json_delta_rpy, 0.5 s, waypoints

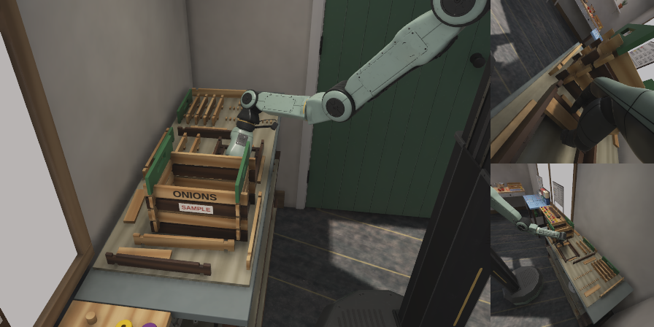R 591 -239 50, 28 -5 -96, 15 99 -1, 24, tips 19 26 148, 20 88 150, 8 52 82, -13 46 73. Base. Camera 539 942 948, 1 -81 -58, -100 -1 -1

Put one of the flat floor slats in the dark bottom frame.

{"arm": {"position": {"x": -0.1, "y": -0.1, "z": 6.7}, "grip": 0.23, "thumb": {"thumb_x": 0.3, "thumb_y": -1.9, "thumb_z": 0.0}, "index": {"index_x": -1.0, "index_y": 0.0, "index_z": 0.0}, "middle": {"middle_x": 0.0, "middle_y": 1.1, "middle_z": 7.3}, "ring": {"ring_x": 0.0, "ring_y": 2.2, "ring_z": 6.1}}}
